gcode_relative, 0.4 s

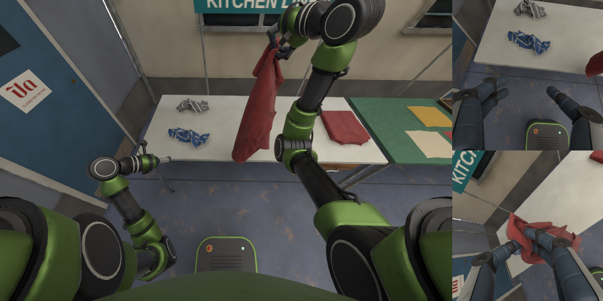R 649 -162 1482, 70 6 -71, -43 -75 -49, 0, tips 0 -12 143, 12 2 146, -12 4 145. L 461 300 1121, 64 -1 -77, -1 -100 0, 60, tips 0 40 145, 12 -38 146, -12 -38 147. Base. Head 0 55. Camera 101 3 1694, 57 0 -82, 0 -100 0

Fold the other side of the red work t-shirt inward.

T1 G91 G1 X2.0 Y-1.1 Z-1.0
T2 G91 G1 X1.2 Y-0.7 Z-0.3
M100 (base) -9.2 5.1 0.0
